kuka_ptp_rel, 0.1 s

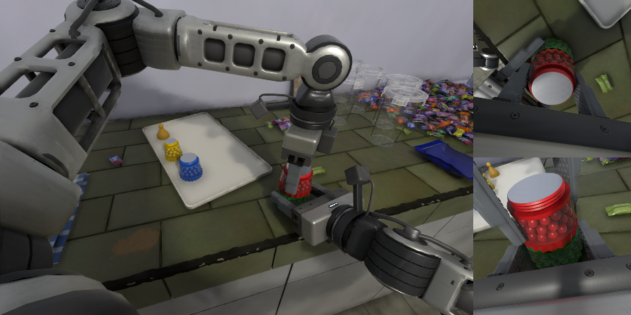R joints 67 25 -92 112 9 -32 -117, 433 128 26, 47 82 -32, 87 -50 0, 69. L joints 110 35 -105 103 105 -84 -19, 432 127 71, 0 0 -100, 99 11 0, 59. Torso joints 240. Base. Head 34 38. Camera 111 49 356, 65 45 -61, 57 -83 0

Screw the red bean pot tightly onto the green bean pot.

R: GRIP(62.9)
L: PTP_REL {A1 -0.41, A2 0.07, A3 0.47, A4 -0.08, A5 -0.31, A6 -0.34, A7 -3.85}
L: GRIP(54.9)
